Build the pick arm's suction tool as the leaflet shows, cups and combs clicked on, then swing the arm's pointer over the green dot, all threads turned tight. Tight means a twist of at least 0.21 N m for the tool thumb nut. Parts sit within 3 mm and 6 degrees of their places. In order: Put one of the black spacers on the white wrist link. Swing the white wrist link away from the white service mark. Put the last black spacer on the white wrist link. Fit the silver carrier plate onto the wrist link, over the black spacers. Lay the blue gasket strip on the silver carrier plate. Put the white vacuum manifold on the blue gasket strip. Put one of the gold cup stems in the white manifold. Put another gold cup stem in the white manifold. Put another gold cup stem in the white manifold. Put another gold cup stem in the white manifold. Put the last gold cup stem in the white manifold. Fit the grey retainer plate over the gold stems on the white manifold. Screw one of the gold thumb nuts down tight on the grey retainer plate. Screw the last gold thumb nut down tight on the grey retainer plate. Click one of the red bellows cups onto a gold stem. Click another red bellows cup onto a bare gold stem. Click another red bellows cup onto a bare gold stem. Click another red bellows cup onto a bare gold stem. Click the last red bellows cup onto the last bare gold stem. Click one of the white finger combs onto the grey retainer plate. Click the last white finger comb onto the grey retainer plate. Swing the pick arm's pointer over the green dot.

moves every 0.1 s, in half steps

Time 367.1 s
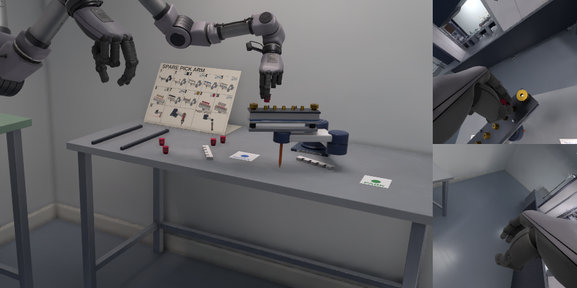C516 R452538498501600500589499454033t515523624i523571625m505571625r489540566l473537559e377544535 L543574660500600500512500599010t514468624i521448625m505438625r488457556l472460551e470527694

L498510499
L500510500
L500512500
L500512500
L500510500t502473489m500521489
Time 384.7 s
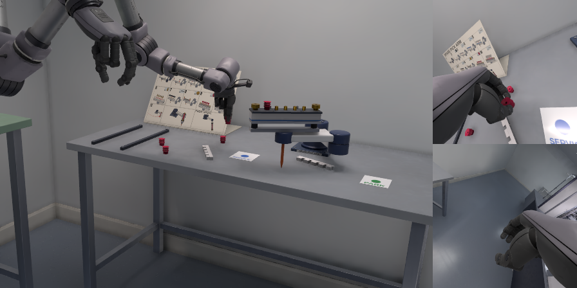C516 R452538498501600500589499454033t515523624i523571625m505571625r489540566l473537559e377545536 L517604709500600501501501400011t515468623i522441624m505442624r488457556l472460551e436545697

L548438433499504502500
L551438432498504499500t501479493i499509497m500512495
L551442432500504500500t501483494i500507497m500510495
L548444433500504500500t501484495i500507498m500510496
L552442431500506500500m500510495
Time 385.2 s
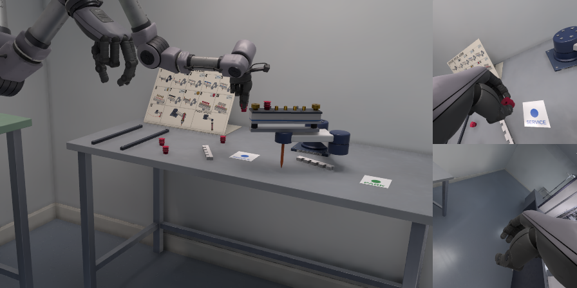C516 R452538498501600500589499454033t515523624i523571625m505571625r489540566l473537559e377545536 L530588691500600500497500400011t515468624i522441624m505442625r488457556l472460551e449544682

L552446431500506500500
L550448430500506500500
L555448426
L554454427501504498500
L554462427501506498500
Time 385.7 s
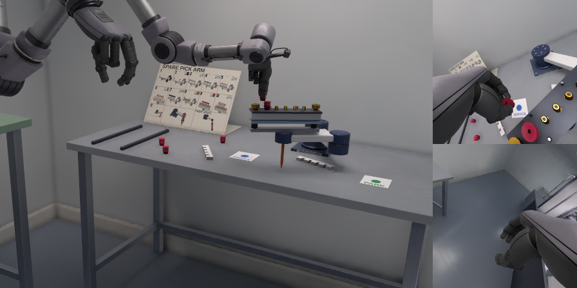C516 R452538498501600500589499454033t515523624i523571625m505571625r489540566l473537559e377545536 L545573671500600500492500400012t515468624i522441625m505442625r488457556l472460551e464537662

L549474431500506500500
L537488448
L522502471498502499500t501482494m500511495
L509512489t501479492i499509496m500512494
L503514495i499509497
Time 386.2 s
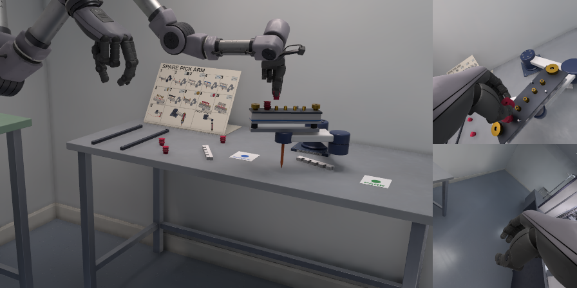C516 R452538498501600500589499454033t515523624i523571625m505571625r489540566l473537559e377545536 L554571660500600500489500401012t515468624i522441625m505442625r488457556l472460551e471529652

L502510497
Lt502480493
hold
hold
hold
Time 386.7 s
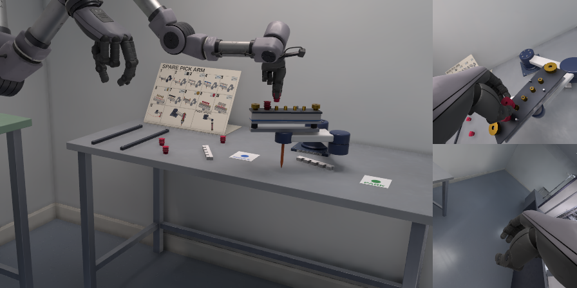C516 R452538498501600500589499454033t515523624i523571625m505571625r489540566l473537559e377544536 L554573659500600499489499401013t515469624i522440625m505441625r488457556l472460551e471529652

L500502500
hold
L500500500
hold
hold
L501506503
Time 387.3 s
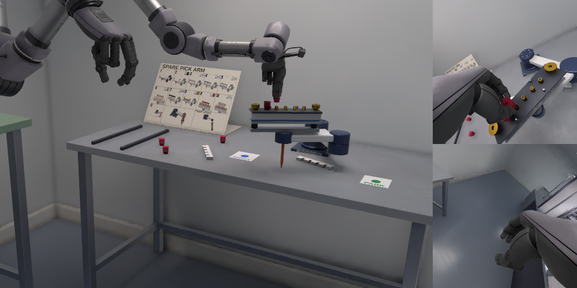C516 R452538498501600500589499454033t515523624i523571625m505571625r489540566l473537559e377544536 L554573659500600499489499401016t515471624i522440625m505441625r488457556l472460551e471529652

L502510504
L502512504
L502510501
L500510500
L500510500
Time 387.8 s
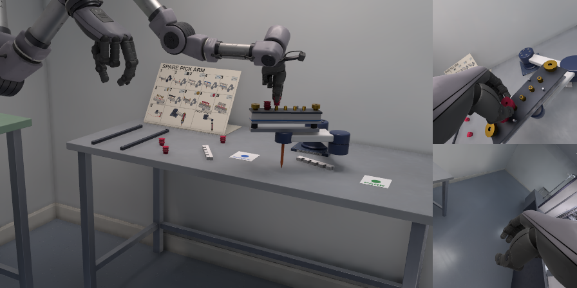C516 R452538498501600500589499454033t515523624i523571625m505571625r489540566l473537559e377544536 L554576660500600499489500401016t514471624i522440625m505440625r488457556l472460551e471529652

L500512500
L501510498
L500506500
L500502500
hold
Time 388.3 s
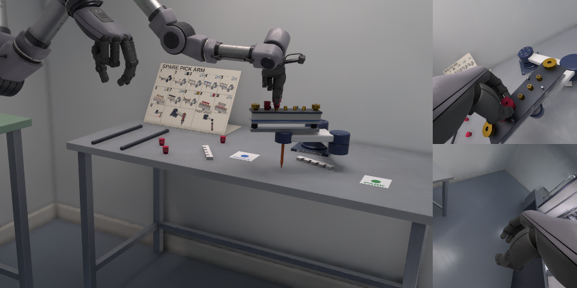C516 R452538498501600500589499454033t515523624i523571625m505571625r489540566l473537559e377544536 L554578660500600499489499401016t514471624i522440625m505440625r488457556l472460551e471529652

L500500500
L500500500
L500506500
L500514500
L500516500
L500516500
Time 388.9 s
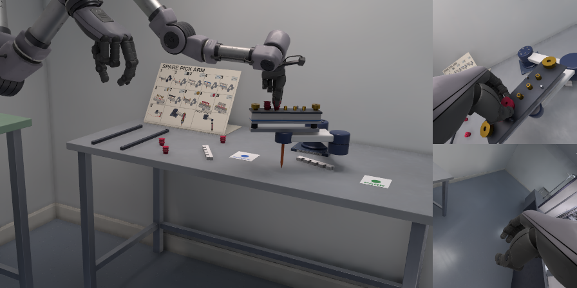C516 R452538498501600500589499454033t515523624i523571625m505571625r489540566l473537559e377544536 L555579660500600500489500401016t514471624i522440625m505441625r488457556l472460551e471529652

L497522501t503473490m500515492
L496524500t503471489i499511496
L496524500t504471489i499512495m500514494
hold
hold
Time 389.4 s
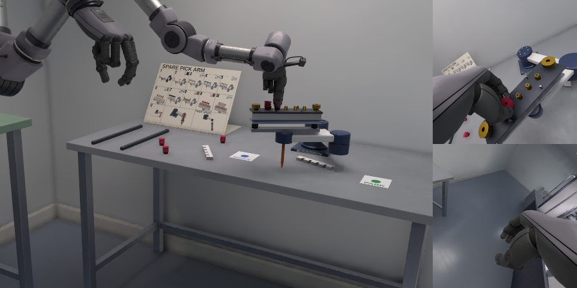C516 R452538498501600500589499454033t515523624i523571625m505571625r489540566l473537559e377544536 L555580660501600499489499401016t514472624i522441624m505441624r488457556l472460551e471529651

hold
L492512502
L492504502
L495498501
L496494502
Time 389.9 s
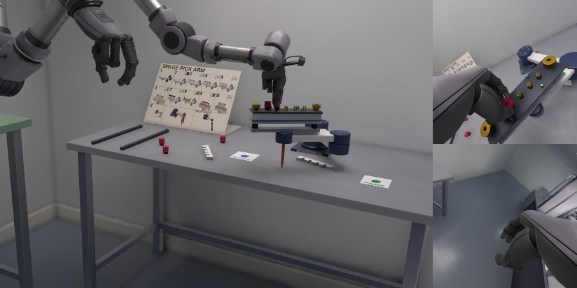C516 R452538498501600500589499454033t515523624i523571625m505571625r489540566l473537559e377545535 L555579660500600499489499401016t515472624i522440625m505441625r488457556l472460551e471529652

L499494502
hold
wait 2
L501498503t502478493i499510497m500511495
Lt501493498i500503499m500504498
Lt500501500i500499500m500499500
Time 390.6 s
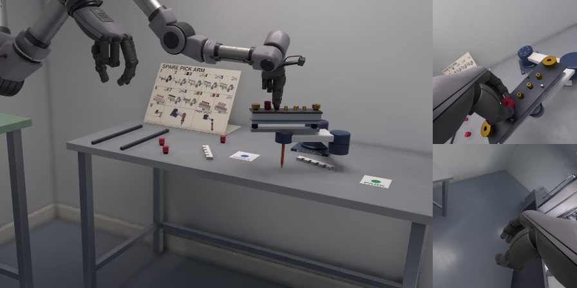C516 R452538498501600500589499454033t515523624i523571625m505571625r489540566l473537559e377544535 L554579660500600499489499401018t515473624i522439625m505440625r488457556l472460551e471529652

hold
Li500499500m500499500
Lt500500499i500499500m500499500
Lt500502500i500497500m500497500
Lt500505500i501494500m500492500r500501503l500501502
Lt500504500r500501505l501502505
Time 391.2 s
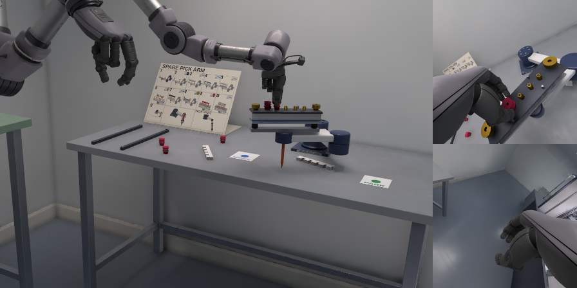C516 R452538498501600500589499454033t515523624i523571625m505571625r489540566l473537559e377544536 L555579660500600500489500401029t515477624i522434625m505434626r488458558l472461552e471529652

Lt500501500i500496500r500501505l501502506
L501498498t500498500r500501505l500501505
L501488498i500499500r500501505l500500504
L500476500t500498500r500501504
L498472503
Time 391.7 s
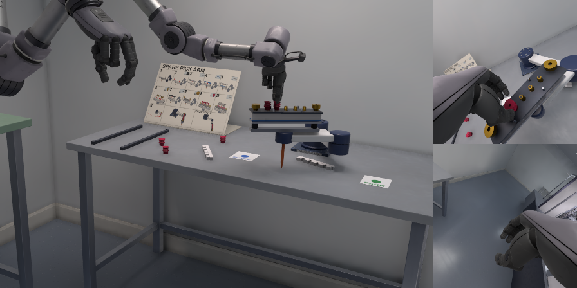C516 R452538498501600500589499454033t515523624i523571625m505571625r489540566l473537559e377544536 L555576660500600499489499401030t515476624i522431625m505431626r489459565l473462559e471529652

L496476507t500501500i500497500m500498500
L492482514502502501500t500504500i500496500m500496500
L485490526
L472504553500504500500i500498500
L459520578500506500500
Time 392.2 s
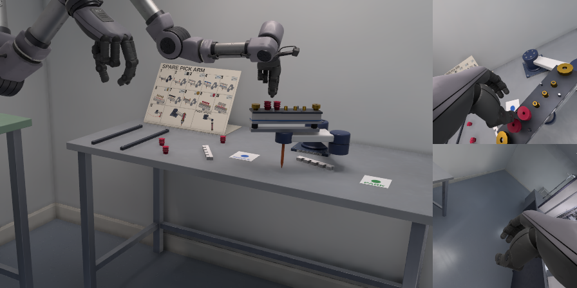C516 R452538498501600500589499454033t515523624i523571625m505571625r489540566l473537559e377544535 L550573669501600500486500401038t515480624i523427625m505427626r489460566l473462559e467534658

L452534590500506500500
L453542588500504500500
L455548589500504500500
L457550586500506500500
L455552585500506500500
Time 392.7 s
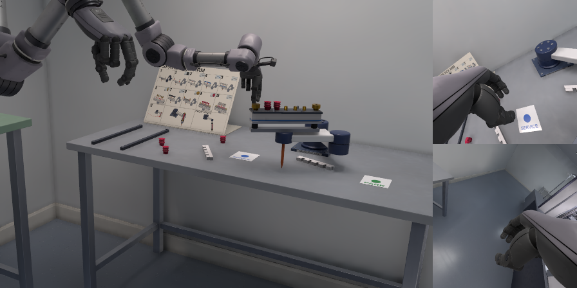C516 R452538498501600500589499454033t515523624i523571625m505571625r489540566l473537559e377544535 L537586693501600500481500402038t515480624i523427625m505427626r489460566l473462559e453542682

L455554585500506500500
L456556583500504500500
L456556583502504501500
L457558582502506501500
L457560582500506500500
